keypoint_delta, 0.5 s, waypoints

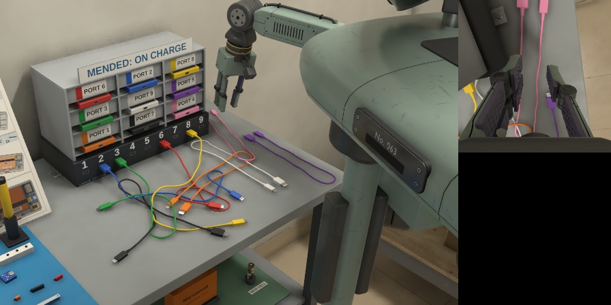R 11 654 1336, -15 98 10, 88 9 46, 30. Base. Camera 737, 1 52 85, 100 -2 0

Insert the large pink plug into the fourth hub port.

R443518565501499503501499503 B500500500
